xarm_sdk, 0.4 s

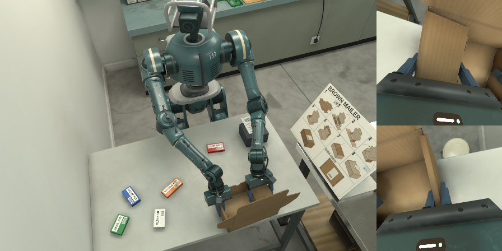R 690 -86 30, 44 2 -90, 6 -100 1, 9. L 677 104 51, 43 1 -90, 7 -100 3, 89. Base. Camera 1217 -277 1284, -64 11 -76, 25 96 -8
right.set_servo_cartesian([690.3, -86.1, 30.0, 179.5, -25.9, 3.7])
right.set_gripper_position(70)
left.set_servo_cartesian([676.6, 104.2, 50.8, 178.3, -25.1, 4.6])
left.set_gripper_position(686)
base.move(0.0, 0.0, 0.0)

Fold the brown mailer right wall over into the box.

right.set_servo_cartesian([675.8, -87.1, 25.0, 178.1, -26.1, 3.2])
right.set_gripper_position(0)
left.set_servo_cartesian([676.6, 103.3, 49.9, 178.2, -25.0, 4.7])
left.set_gripper_position(682)
base.move(-0.1, 0.1, 0.0)
